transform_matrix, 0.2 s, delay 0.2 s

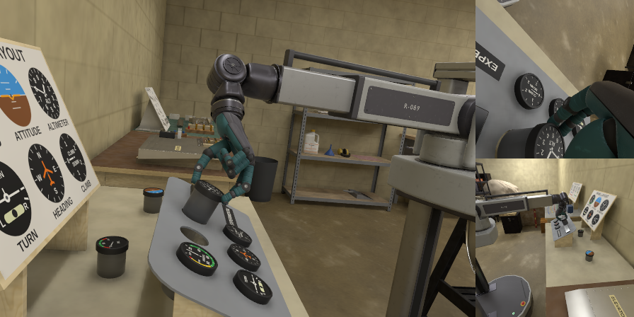R 727 -12 190, 63 15 -76, -64 66 -40, 52, tips 15 13 123, 23 79 123, 6 79 123, -8 29 64, -17 31 57. Base. Camera 1009 572 368, -48 -86 -18, -88 47 11
matrix: -0.444 -0.638 0.629 0.727 -0.735 0.661 0.151 -0.012 -0.513 -0.395 -0.762 0.190; gripper: 0.052; thumb: 0.015 0.013 0.123; index: 0.023 0.079 0.123; middle: 0.006 0.079 0.123; ring: -0.008 0.029 0.064; little: -0.017 0.031 0.057
base: 0.000 0.000 0.000

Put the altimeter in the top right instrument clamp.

matrix: -0.444 -0.637 0.630 0.729 -0.735 0.661 0.151 -0.013 -0.513 -0.396 -0.762 0.184; gripper: 0.037; thumb: 0.016 0.043 0.115; index: 0.022 0.062 0.120; middle: 0.005 0.061 0.118; ring: -0.008 0.029 0.063; little: -0.016 0.030 0.058
